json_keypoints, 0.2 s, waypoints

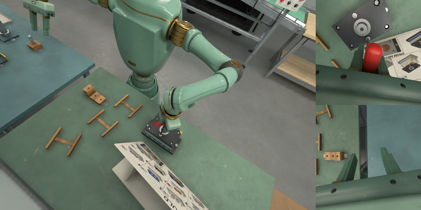R 465 -272 311, 46 8 -88, 18 -98 0, 51. L 461 420 189, -1 0 -100, 68 73 0, 20. Base. Camera 772 482 798, -52 -20 -83, -54 83 14
{"right": {"points": [409.5, -282.4, 416.9, 458.4, -237.5, 310.8, 471.1, -307.1, 310.8]}, "left": {"points": [462.0, 420.2, 308.9, 474.5, 434.9, 188.8, 447.5, 405.9, 189.0]}, "base": [0.0, 0.0, 0.000]}

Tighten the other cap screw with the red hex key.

{"right": {"points": [409.7, -282.1, 417.3, 458.5, -237.2, 311.2, 471.3, -306.8, 311.2]}, "left": {"points": [462.0, 421.1, 303.4, 468.0, 428.8, 183.4, 454.0, 413.8, 183.5]}}
